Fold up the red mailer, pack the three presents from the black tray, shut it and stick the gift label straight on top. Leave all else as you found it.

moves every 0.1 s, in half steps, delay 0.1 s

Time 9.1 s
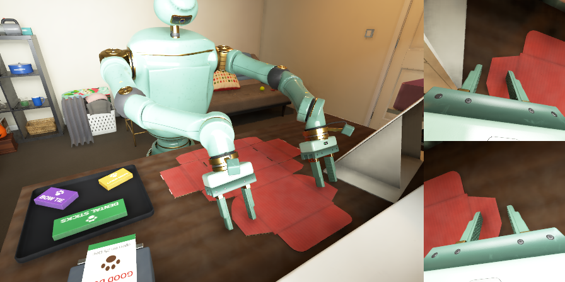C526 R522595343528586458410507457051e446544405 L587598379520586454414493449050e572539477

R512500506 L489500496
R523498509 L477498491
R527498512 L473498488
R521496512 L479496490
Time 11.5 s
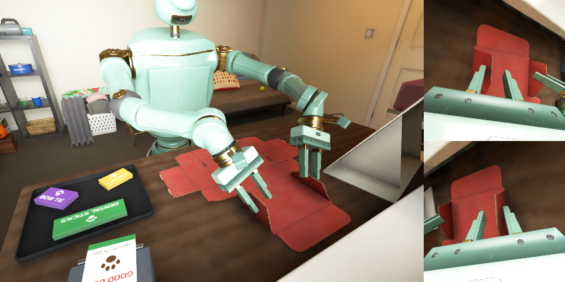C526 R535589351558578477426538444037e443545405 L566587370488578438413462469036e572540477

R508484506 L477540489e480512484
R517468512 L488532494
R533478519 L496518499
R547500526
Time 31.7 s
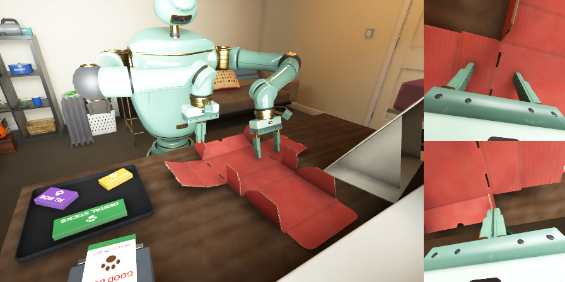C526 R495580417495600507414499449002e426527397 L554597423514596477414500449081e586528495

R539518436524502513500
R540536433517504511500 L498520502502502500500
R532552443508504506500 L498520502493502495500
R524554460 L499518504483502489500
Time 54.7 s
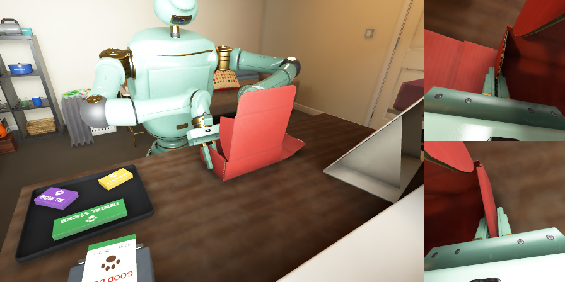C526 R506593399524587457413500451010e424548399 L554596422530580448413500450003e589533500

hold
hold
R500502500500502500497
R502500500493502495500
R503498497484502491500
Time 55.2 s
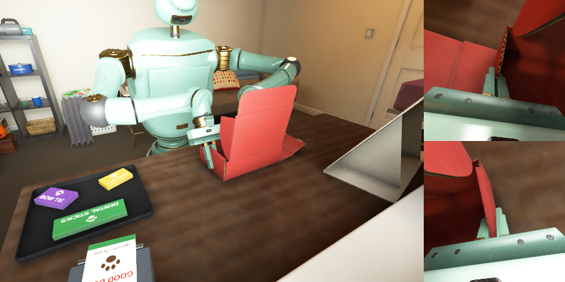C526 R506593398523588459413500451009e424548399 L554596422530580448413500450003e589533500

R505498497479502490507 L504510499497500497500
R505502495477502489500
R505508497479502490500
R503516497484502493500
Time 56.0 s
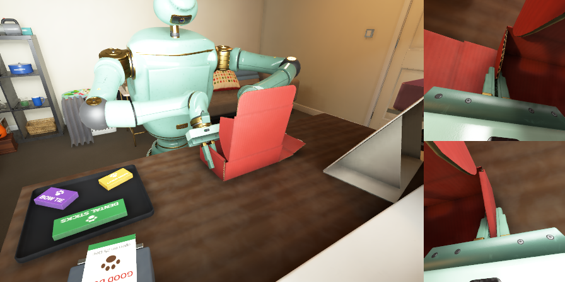C526 R507592397530579447413501451010e423550400 L554596422530580448413500451003e589533500

hold
R500516502491502498510
R500506502491502498511
R503504503e504500499
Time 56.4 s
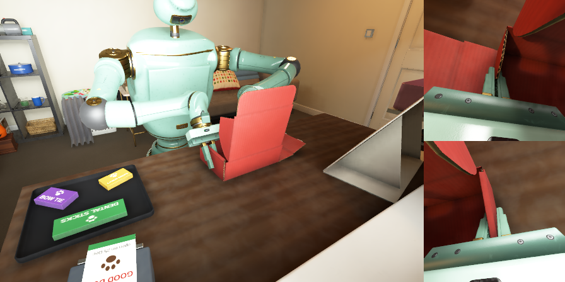C526 R507592397530579447413501452019e423550400 L554596422530580448413500451003e589533500

R503504503491500498506
R501500504
R501496504
R500496502
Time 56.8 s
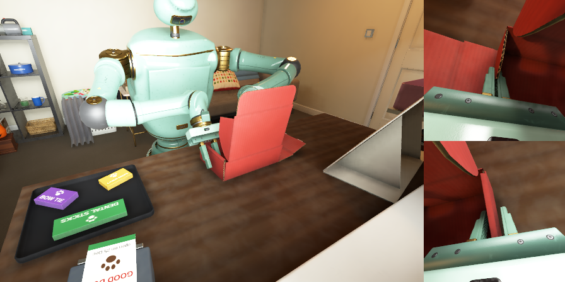C526 R507591397531578445413500451027e423549399 L554596422530580448413500451003e589533500

hold
hold
hold
hold
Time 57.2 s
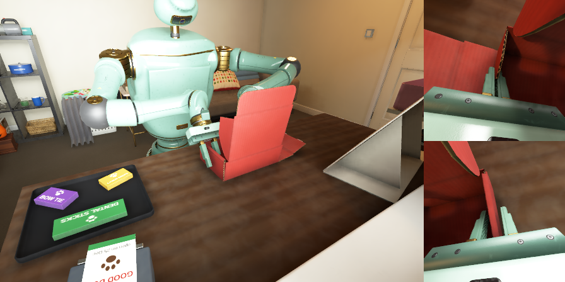C526 R507591397531577444413500452027e424549399 L554596422530580448413500451003e589533500

hold
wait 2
R498498498500500500487
R498496498500502500481
R498494498
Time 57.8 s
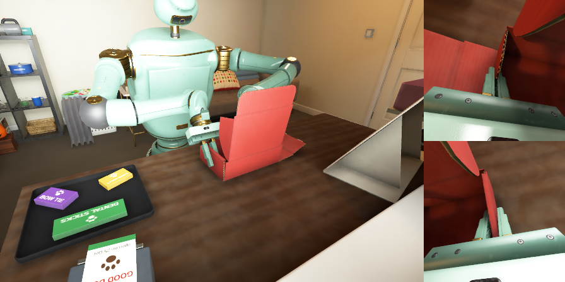C526 R507590397531577444413500452010e423549399 L554596422530580447413500451003e589533500

R500494498
hold
R500496498500500500497
hold
hold
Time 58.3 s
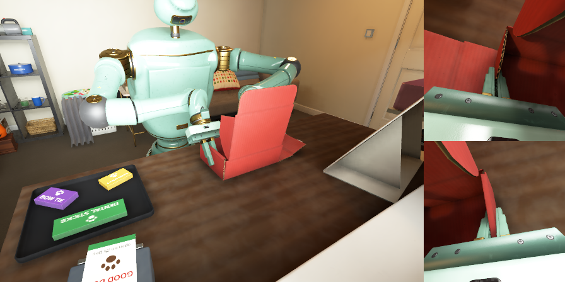C526 R507590397531577444413500451009e423548399 L554596422529580447413499451003e589533501

hold
R500504498 L502510500497498495511
R500512500
R500518500
R502520500
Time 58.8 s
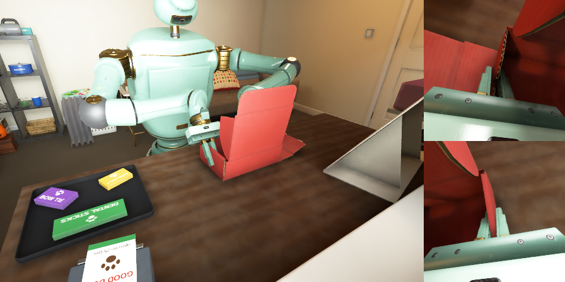C526 R507590397531577444413500451009e423549399 L554595422530579447413500451014e589534500

R502524500
R500530500
R500534500
R500536500500502502507
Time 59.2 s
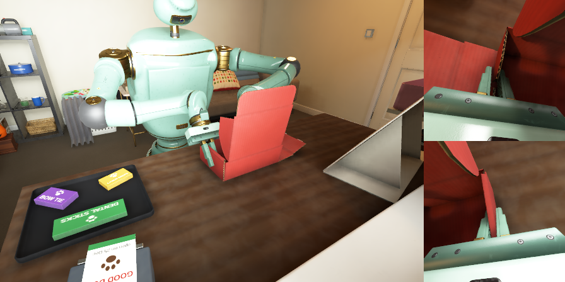C526 R507591397532576444413501451009e423549400 L554595422530579447413500451014e589534500

R500538500
R502534500
hold
hold
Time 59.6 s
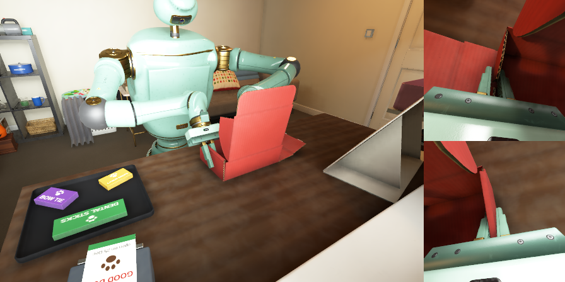C526 R507592398531578446413501451010e423550400 L554595422530579447413500451014e589534500

hold
hold
R502518498496502499510
R500508498496502499506
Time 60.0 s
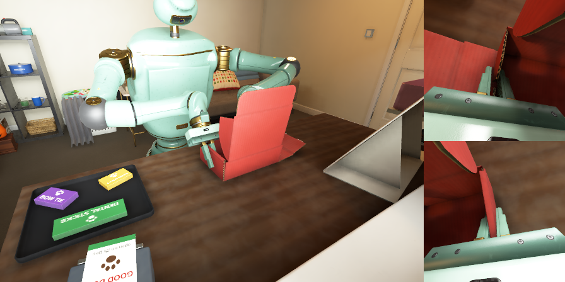C526 R507592398531578446413501451009e423550400 L554595422530579447413500451014e589534500

R501498496
R501492496
R501492496
R502496498
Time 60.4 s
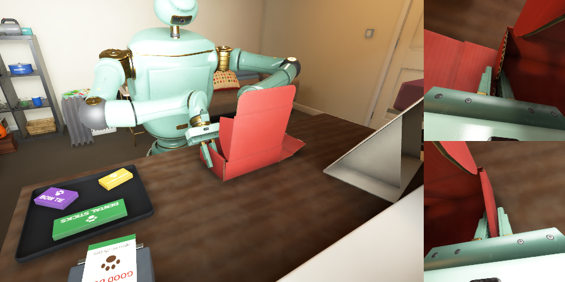C526 R507591398531578446413501451016e423549399 L554596422530579447413500450014e589534500

R500506500
R500514500
R500520500
R500522500
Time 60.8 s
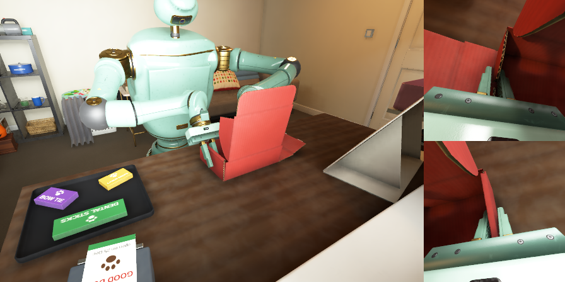C526 R507591397531577444412501452015e423550400 L554595422530579447413500450014e589534500

hold
R498518498498500500485
hold
R500516498
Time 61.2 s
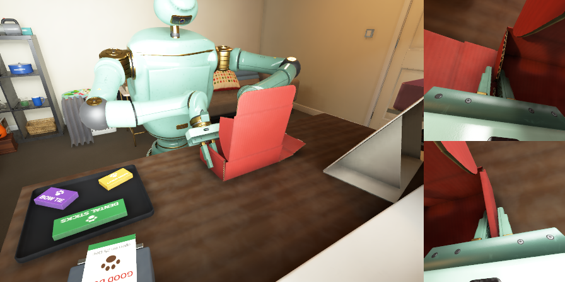C526 R507592397531578445412501452010e423550400 L554595422530579447413500450014e589534500

hold
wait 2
R500504498496502499510
R500496498
R500494498
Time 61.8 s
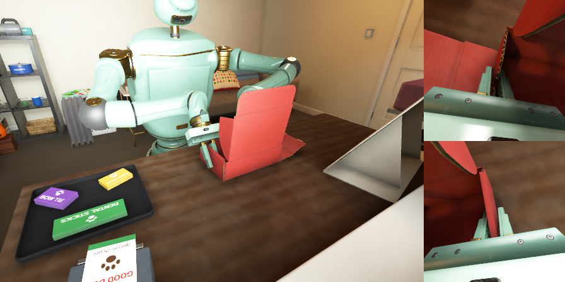C526 R507591397531578445412501452019e423550400 L554596422530579447413500450014e589534500

hold
hold
R502500500498500500491
hold
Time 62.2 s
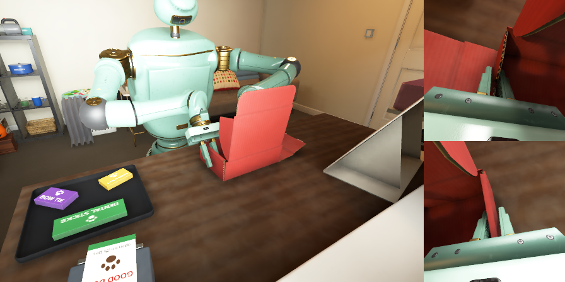C526 R507591397531577444412500452019e423550400 L554595422530579447413500450014e589534500

hold
R500500498500500500497
hold
R500502498
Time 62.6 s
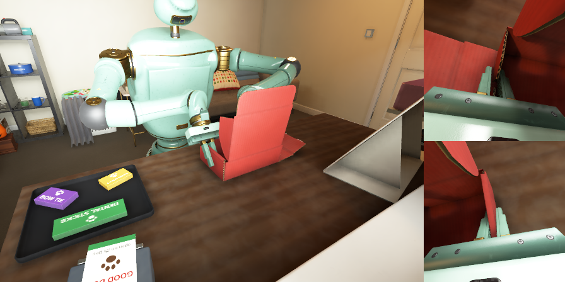C526 R507591397531577444413501451009e423550400 L554595422530579447413500450014e589534500

hold
hold
R500502498498502500506
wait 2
R500502500
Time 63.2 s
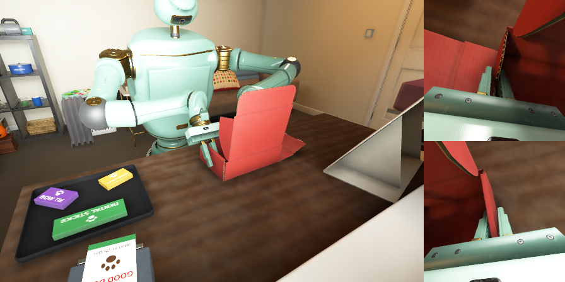C526 R507591397531577444412500452015e423550400 L554595422530579447413500450014e589534500

hold
R500508500
R500516500
R500522500
R500526500
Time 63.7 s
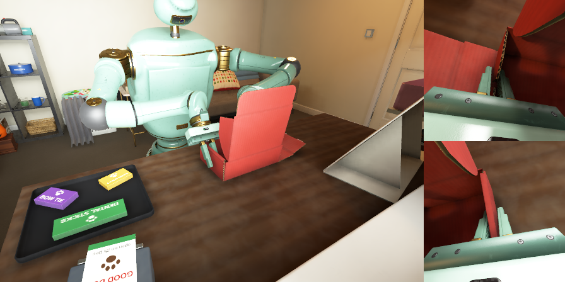C526 R507591397531577444412500452015e423550400 L554595422530579447413500450014e589534500

R500528498
R500530498
R500530498
R501528496494502499494
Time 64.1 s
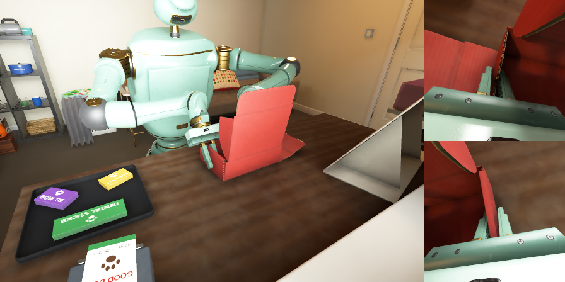C526 R507592398531578446412501452015e423551400 L554595422530579447413500450014e589534500

hold
R501526496
R501526496492502500497
Re503508503
hold
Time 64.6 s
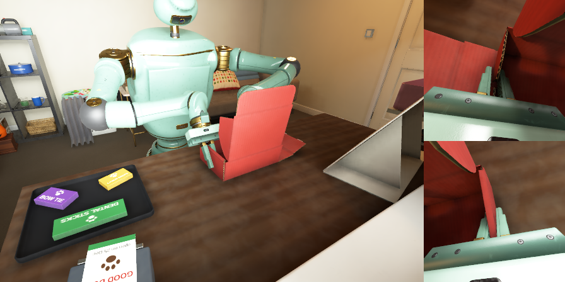C526 R507592398530579446412501452009e423551400 L554595422530579447413500450014e589534500

hold
hold
R501516496491502498504 L503500495493504495500
R501506496 L505492493488506492500
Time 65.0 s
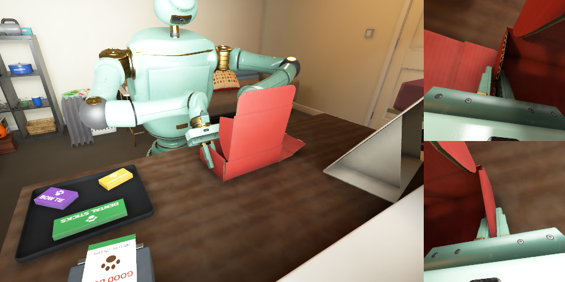C526 R507592398530579446412501452009e423550400 L554595422530579447413500451014e589534500

R501498496 L506488492488504492500
R501494496 L505492495490502494500
L502494498
R502498498
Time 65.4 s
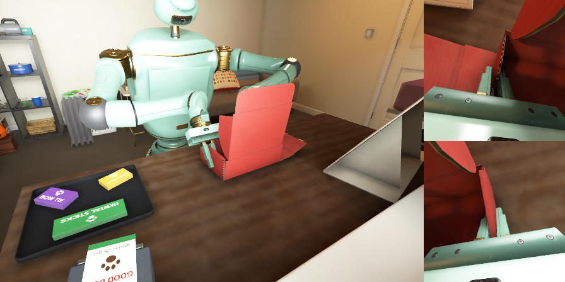C526 R507591397531578445412501452013e423549400 L555593421532574441412500453014e589534502

R500502500
hold
R500504500498500500500
L500504500500500500486
hold
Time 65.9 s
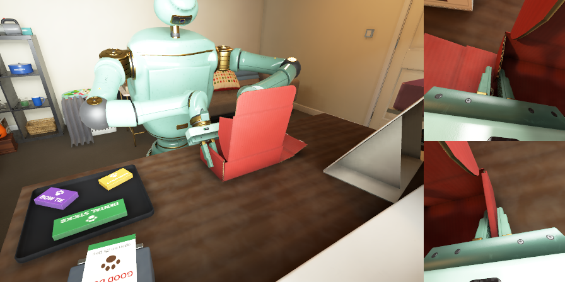C526 R507591397531577444412500452013e423549400 L555593421532574441412501453014e589534502

hold
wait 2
L500512502505500503500
L499520504509500504500
L499528506514498507500
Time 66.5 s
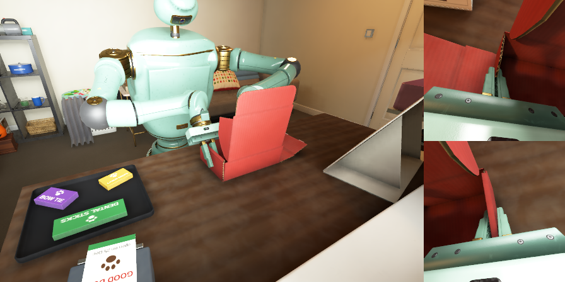C526 R507591397530577444412500452014e423549400 L555593421531574441412500453003e589534502

L499532506514498507500
R500504500500500500495 L501530506
hold
hold
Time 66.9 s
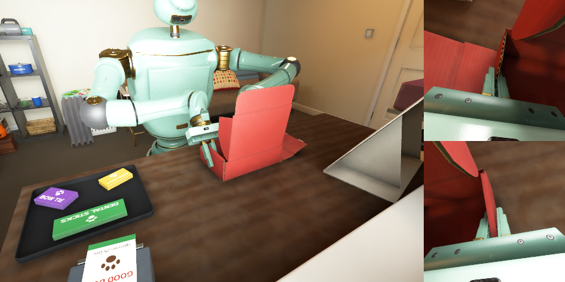C526 R507591397531577444412500452009e423549400 L554595422529579446412500452003e589533501

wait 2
R500506500
R500510500
R500516500
R500522500
R500526500498500500497
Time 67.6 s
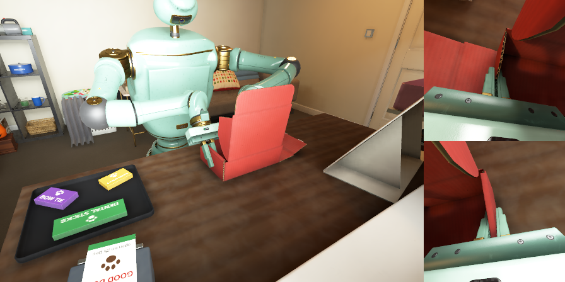C526 R507591397531577444412500452010e423550400 L554595422529579446412500452003e589533501

R500528498498500500506
R500530498
R500530498
R500530498
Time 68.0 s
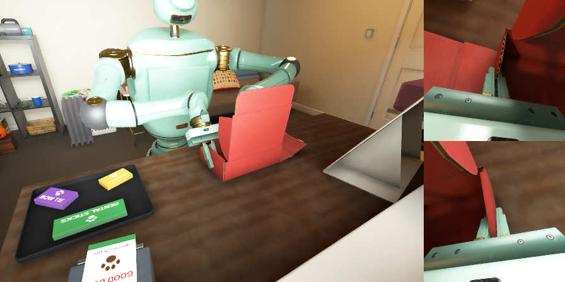C526 R507592397531578445412500452010e423550400 L554595422529579446412500452003e589533501

hold
hold
hold
hold
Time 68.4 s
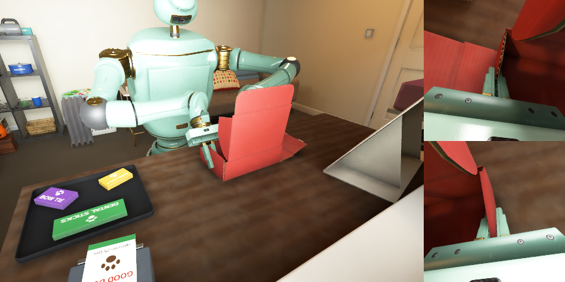C526 R507592398530578446412500452010e423550400 L554595422529579446412500452003e589534501

hold
R500526498494502499490
R500524498 L500516502500500500521
R500522498 L500506502
R500520498 L498486502497502497510
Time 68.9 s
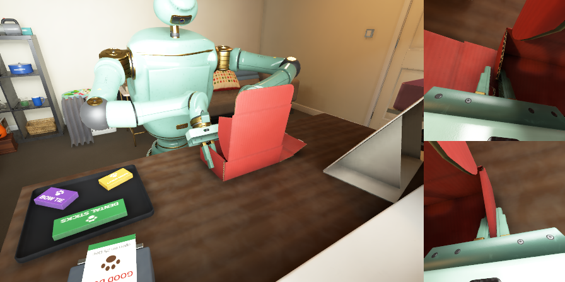C526 R507592398530578445412500452009e423550400 L554595422529580447412500452024e589534501

L491452514493502495500
L485422526493500497500e507456515
L484414537495500497500
L490418539497500497500
